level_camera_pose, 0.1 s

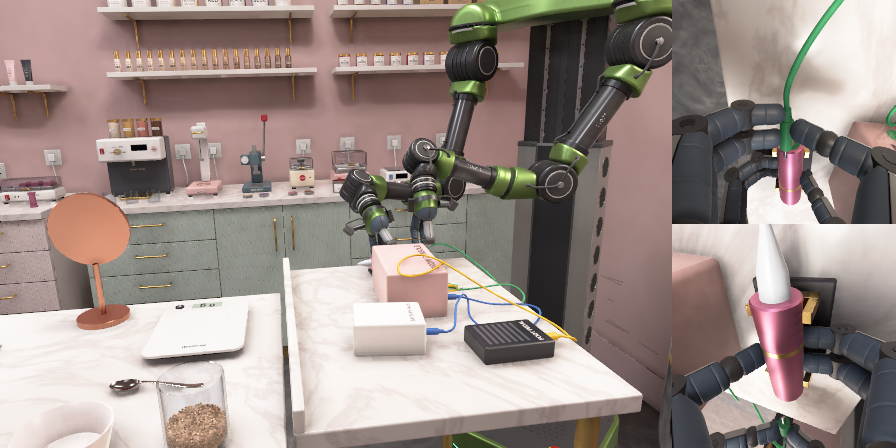R 122 378 1098, 27 91 -32, -18 37 91, 23, tips 0 -21 129, 12 19 129, -12 19 129. L 205 349 1124, -4 100 5, 8 5 -100, 4, tips 0 13 128, 12 -8 130, -12 -8 130. Base. Camera 401, -1 24 97, 100 3 0
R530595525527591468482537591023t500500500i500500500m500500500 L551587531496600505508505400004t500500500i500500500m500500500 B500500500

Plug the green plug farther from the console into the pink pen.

R530595525527591468482537591008t500518489i500485492m500485493 L544587529494600505511506401000t500497499i500504498m500503498
